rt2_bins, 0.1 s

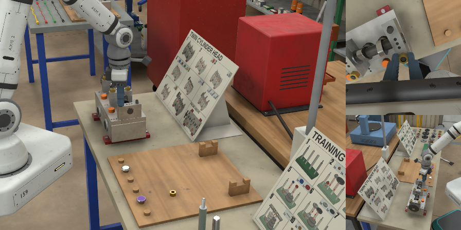R 224 378 150, 0 0 -100, 48 -88 0, 16. Base. Camera 1043 -884 871, -40 80 -46, 89 46 2

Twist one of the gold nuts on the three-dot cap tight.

0 128 128 128 128 130 84 255 128 128 128
